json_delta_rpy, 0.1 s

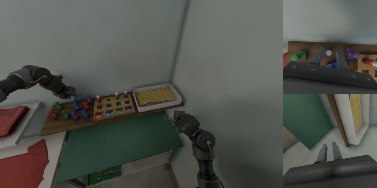R 534 -205 1084, 67 -4 -74, 74 -3 67, 18. L 690 482 1127, 44 4 -89, 9 -100 0, 42. Base. Head 0 41. Camera 134 0 1644, 75 0 -66, 0 -100 0

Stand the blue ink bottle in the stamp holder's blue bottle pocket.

{"left": {"position": {"x": 0.0, "y": 0.0, "z": -5.4}}}
